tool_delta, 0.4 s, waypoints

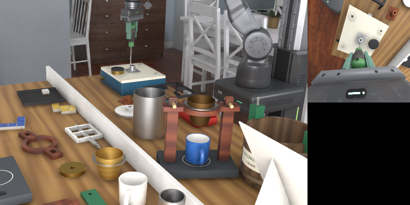R -84 394 1929, -1 100 0, -54 0 -84, 33. Base. Camera 1403, 1 34 94, 100 -4 0

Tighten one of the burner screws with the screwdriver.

R502501503501501609468 B500500500
